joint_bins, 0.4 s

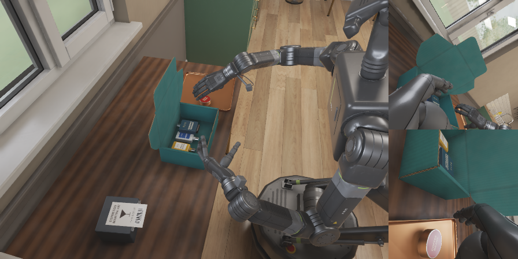R joints 56 48 -49 112 36 -62 -8, 584 -210 790, 46 -31 -83, 62 78 6, 96, tips 15 -12 123, 21 106 124, 4 106 125, -13 107 121, -28 103 103. L joints 13 12 20 117 93 -68 40, 459 173 907, 1 -99 13, -100 0 3, 96, tips 15 12 123, 21 -106 124, 4 -106 125, -13 -107 122, -28 -104 102. Torso joints 171. Base. Camera 387 760 1590, 18 -66 -73, -97 -25 -2

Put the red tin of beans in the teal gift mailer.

121 127 126 118 123 142 125 212 128 141 130 128 119 129 128 120 128 128 118 128 128 120 132 128 128 128 128 128 128 128 255 128 128 128 128 128 128 128 128 128 128 128 128 128 128 128 128 128 128 128
